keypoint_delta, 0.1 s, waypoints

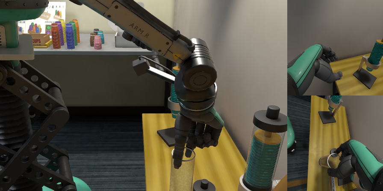R 86 326 453, -16 97 -16, 49 22 85, 30, tips 15 15 124, 15 76 126, 6 44 74, -10 40 66, -22 39 59. L 94 284 916, 22 72 -66, -96 28 -2, 41, tips 15 -19 124, 21 -75 125, 4 -75 125, -12 -76 122, -27 -78 109. Camera 456, 1 39 92, 100 -1 0

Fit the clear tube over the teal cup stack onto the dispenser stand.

R500499500507503513492497487t500505500i500493499m500500500r500500499l500500500 L499500500506498500497500501t500501500i500500500m500499500r500500500l500500500
